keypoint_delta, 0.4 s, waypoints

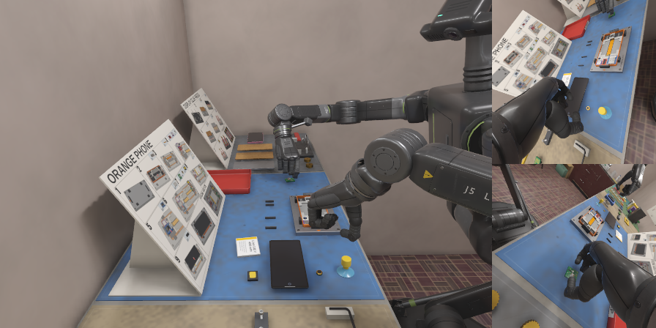R 138 454 1011, 0 100 0, 16 0 -99, 17, tips 17 24 107, 17 69 108, 6 44 74, -10 40 66, -21 39 60. L 153 363 520, 0 100 0, 67 0 -74, 14, tips 17 -26 106, 17 -67 107, 6 -44 74, -10 -40 66, -22 -39 60. Base. Camera 470, -2 37 93, 100 5 0

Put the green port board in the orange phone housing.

R500519499499501505500501496t500500500i500501500m501500500r500500499l500500500 L500500500503500497497500504t500500500i500501500m500500500r500500500l500500499 B500500500
